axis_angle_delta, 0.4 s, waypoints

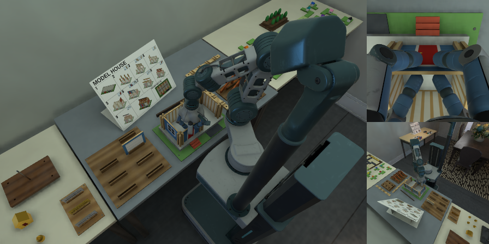R 326 71 927, 0 0 -100, 70 72 0, 28, tips 0 -23 157, 23 0 157, 0 23 157, -23 0 157. Base. Camera -103 470 1819, 44 -36 -82, -64 -77 0

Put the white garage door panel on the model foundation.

position: 2.1 3.6 5.2; gripper: 2.7; thumb: 0.0 0.0 0.0; index: 0.0 0.0 0.0; middle: 0.0 0.1 0.0; ring: 0.0 0.0 0.1
base: 0.0 0.0 0.0
